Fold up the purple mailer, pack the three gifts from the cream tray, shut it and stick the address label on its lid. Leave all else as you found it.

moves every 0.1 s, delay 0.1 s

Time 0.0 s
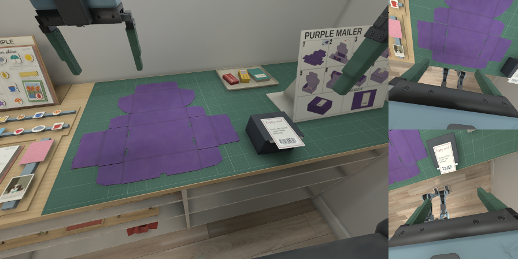C548 R571536305500600501599500515110e624489249 L456540325499600500599501515110e406502269

hold
R500498500 L500498500
R500494500e499493498 L500493500e499505505
R500488499e499486497 L500487499e498506507
R500483499e499481496 L499483500e499500506
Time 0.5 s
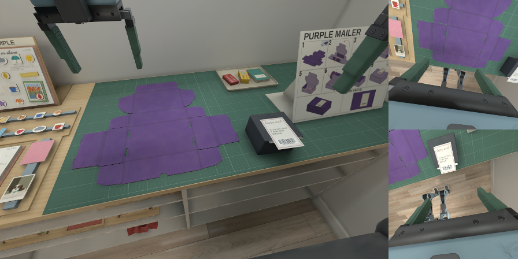C548 R571535305500600501599500515110e624490249 L456539325500600500599500515110e406505270

R500478500e498478496 L500479500501500500500e502494505
R500474500501500500500e497476496 L501474499e504491504
R500473500e497476496 L500473499e505489503
R500478500e498477497 L500478500e504488502
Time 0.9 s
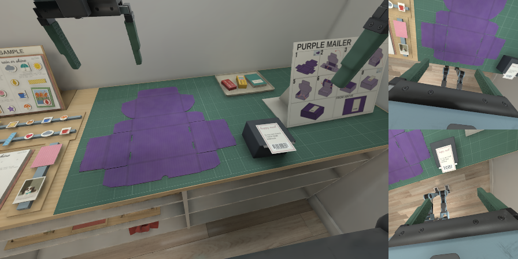C548 R570534307500600502599500515110e622489249 L456538327500600501599500515110e406512275

R500479500e498477497 L500479500e504486501
R500478500e498477497 L500478500e504485500
R500479499e499478497 L500479499e504485500
R500479499e499477496 L500479500e504484499
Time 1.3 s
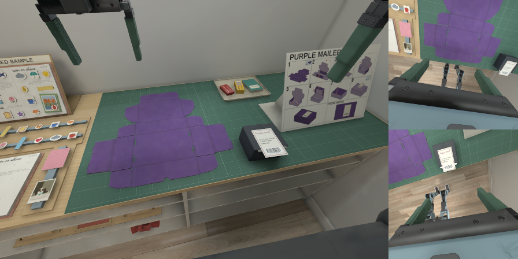C548 R570533310500600502599500515110e621488251 L455537330500600501599500515110e408515278

R500478500501500500500e498476496 L500478500501500500500e504483499
R500479500e498476496 L500479500e504483498
R500480499e498476496 L500479499e505483498
R500480499e498476496 L500479499e506482497
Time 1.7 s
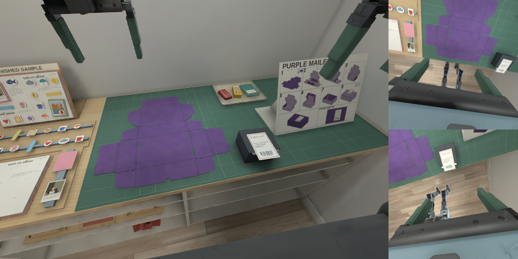C548 R569534314500600502599500515110e619487254 L454538335499600502599500515110e409518282

R500480500e498476496 L500480500e506482496
R500481500e498476496 L500481500e506482495
R500480500e497475495 L500480499e507480494
R500481500e497475495 L500481500e508480493
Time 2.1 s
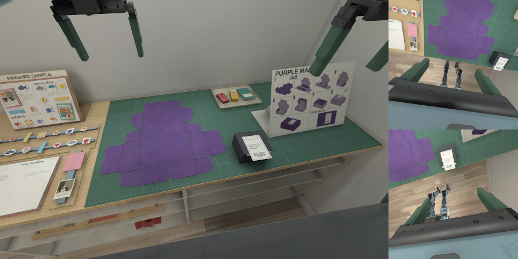C548 R568536320500600502599500515110e617488258 L454540340499600502599500515110e410521286

R500481500e496476496 L500482500e510481492
R500484501e496477497 L500486501e511482492
R500490502499500500500e494478498 L500492502499500500500e512484490
R500497503e495486501 L500499503e510491494
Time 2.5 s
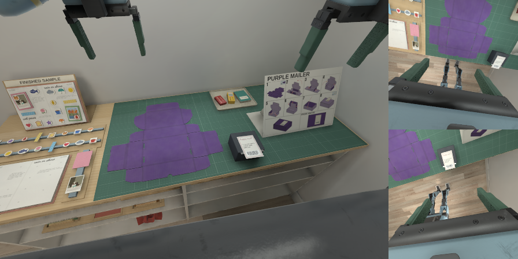C548 R567539329500600502599500516110e614488266 L452543350499600501599500515110e413523292

R499502503499500500500e498497504 L500504503499500500500
R500503502499500500500 L500506502
R500498500
hold
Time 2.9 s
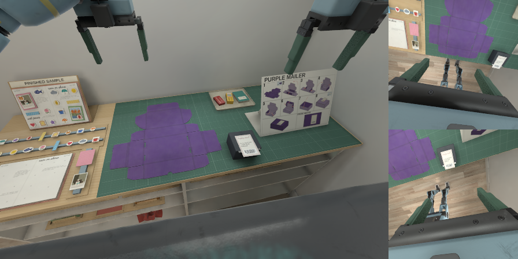C548 R566543333500600500599500515110e611488270 L451548354499600499599501515110e415524294

L500496498
L500498499500500500500
B502504497
B504509492
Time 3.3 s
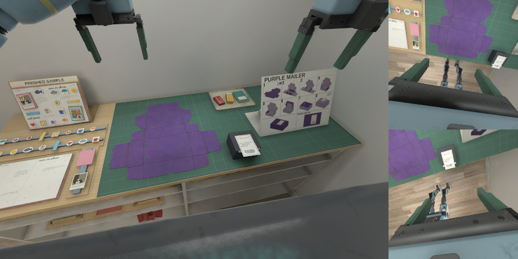C548 R566542333500600501599500515110e612488270 L451547354499600500599501515110e415524294

B507515487
L497499500 B510520483
B512525480
B513528477
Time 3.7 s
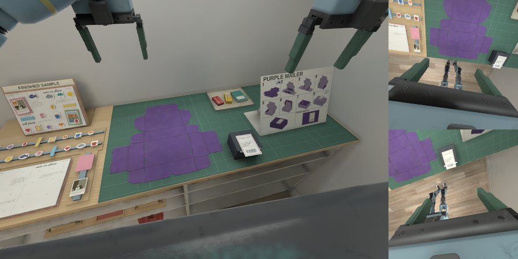C548 R566542333500600501599500515110e612488270 L451547354499600500599501515110e415524294

B515531474
B517533471
B517534470
B517535470
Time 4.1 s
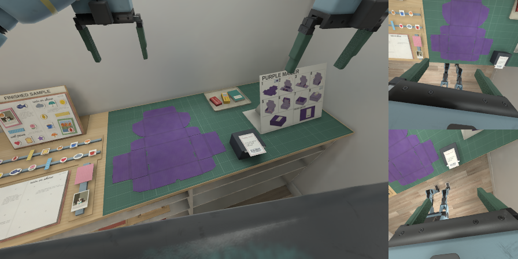C548 R566542333500600501599500515110e613488271 L451547354499600500599501515110e416524293

B517534471
B516533472
B515530474
B513527477
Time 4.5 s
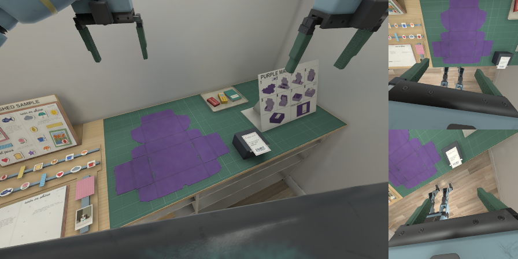C548 R566542333500600501599500515110e613488271 L451547354499600500599501515110e417524293

B511523480
B509519484
B507514488
B504508493
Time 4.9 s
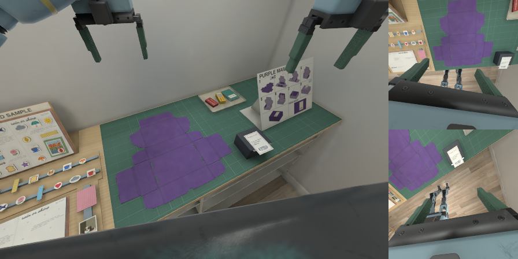C548 R566542333500600501599500515110e613488270 L451547354499600500599501515110e416524293

hold
hold
hold
hold
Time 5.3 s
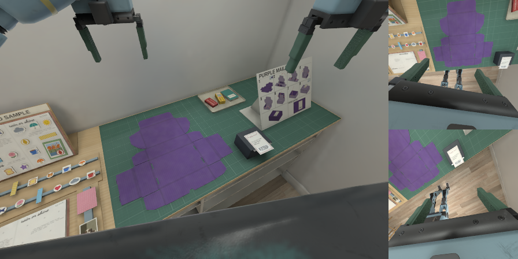C548 R566542333500600501599500515110e611488270 L451547354499600500599501515110e415524294

hold
hold
hold
hold
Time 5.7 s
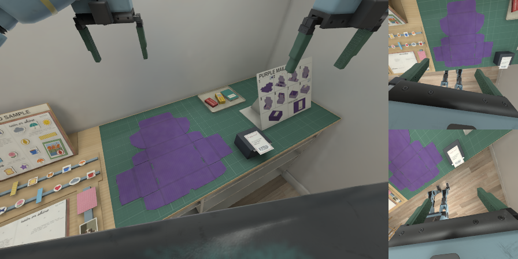C548 R566542333500600501599500515110e612488270 L451547354499600500599501515110e415524294

hold
R502501500500500501500
R506502501501500502500
R511504501502501504500e511506493
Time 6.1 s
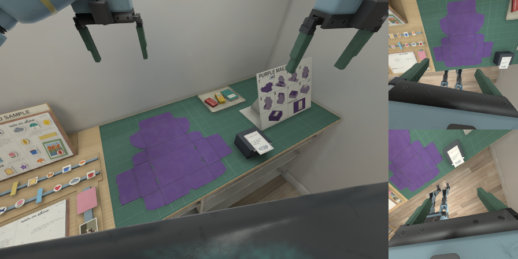C548 R567542333499600501599501515110e613489269 L451547354499600500599501515110e415524294

R516507500502501506500e516508488
R520511500503500508500e522514486
R522514500504500510500e526519484
R522519499504500512500e528524482
